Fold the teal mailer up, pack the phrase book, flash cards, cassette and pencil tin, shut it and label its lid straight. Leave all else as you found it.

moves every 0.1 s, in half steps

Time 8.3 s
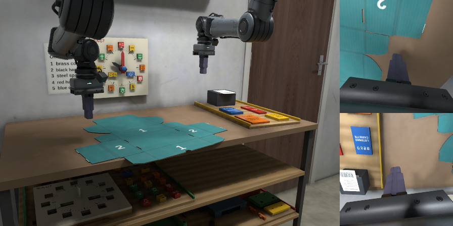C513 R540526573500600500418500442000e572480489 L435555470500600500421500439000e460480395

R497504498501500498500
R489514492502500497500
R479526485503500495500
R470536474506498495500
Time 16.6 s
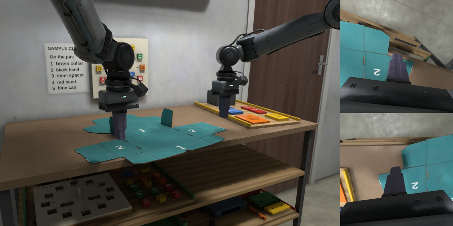C513 R551561492500600499421500438000e625470459 L469561428500600500421500438000e461466349

R492586497 L511586508
R493576495500498500500 L511576505500498500500
R495556494 L508556503
R498534496 L505534503
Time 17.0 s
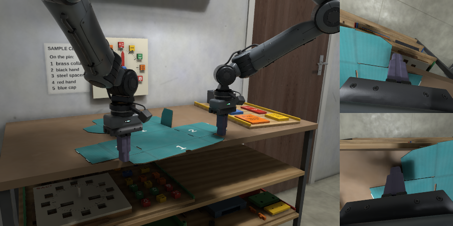C513 R550576491500600500422500438000e622473468 L471576429500600500422500438000e459470356

R493516493 L508514506
R487504491 L511504508
R487502491499500502500
L500498500
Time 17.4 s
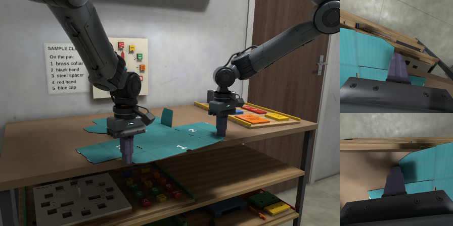C513 R550576491501600500422501438000e621473468 L472577430500600500422500438000e459471358

R489492492 L502488501
R487482491 L502478501
R488472489 L508470506
R490466490 L513468509e497492493
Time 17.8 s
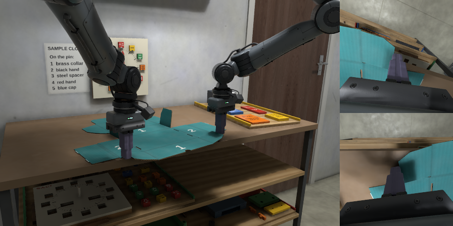C513 R548572490501600500422501438000e622473467 L472572430499600499422499438000e459470356

R488470489 L513472509e497494493
R490484493 L508484506e501498496
R507518505 L493518493e496500499
R520548517 L480548483e491500506
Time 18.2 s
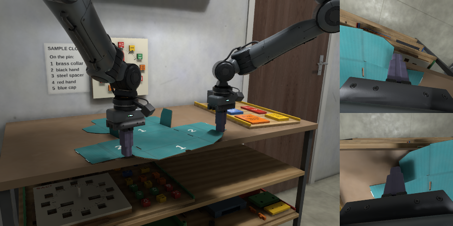C513 R549573490500600500422500438000e622472466 L471573430500600499422500438000e458469356

R507540507 L492540494
R487512491498500503500 L512512511504500498500
R483486486491500513500 L518488513511500488500
R485470487481500523500 L513470509519500477500
